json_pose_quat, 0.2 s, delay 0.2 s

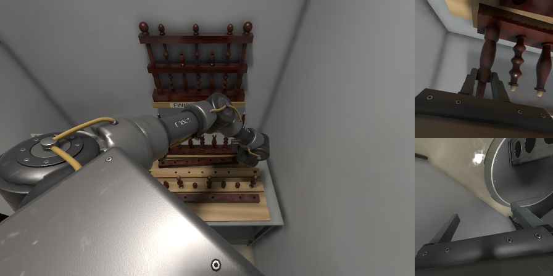R 8 -299 621, 1 2 -100, 1 100 2, 110. L 654 276 936, 69 55 -47, -63 78 0, 31. Base. Head 39 50. Camera 106 47 1609, 50 41 -76, 63 -78 0
{"right": {"position": [0.008, -0.299, 0.621], "rotation": [0.005, 0.005, 1.000, 0.010], "gripper": 0.110}, "left": {"position": [0.654, 0.276, 0.936], "rotation": [0.485, -0.286, 0.809, 0.170], "gripper": 0.031}, "base": [0.000, 0.000, 0.000], "head": [0.682, 0.871]}

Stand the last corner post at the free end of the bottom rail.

{"right": {"position": [0.010, -0.298, 0.622], "rotation": [0.004, 0.005, 1.000, 0.010]}, "left": {"position": [0.654, 0.277, 0.925], "rotation": [0.476, -0.287, 0.814, 0.168], "gripper": 0.000}, "head": [0.681, 0.871]}
